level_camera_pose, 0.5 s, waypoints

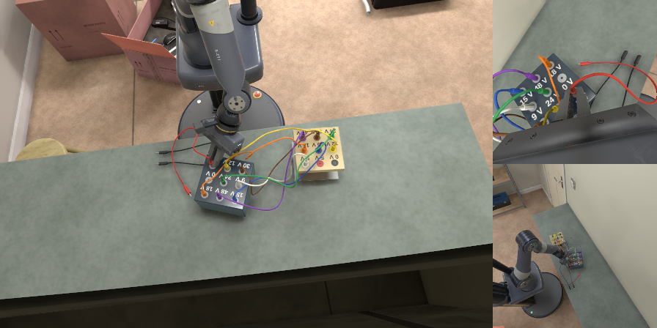R -159 847 340, -39 82 -43, -74 0 67, 10. Base. Camera 968, -7 93 36, 100 8 0
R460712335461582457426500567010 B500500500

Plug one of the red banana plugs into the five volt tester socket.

R460716335462582458426500567000
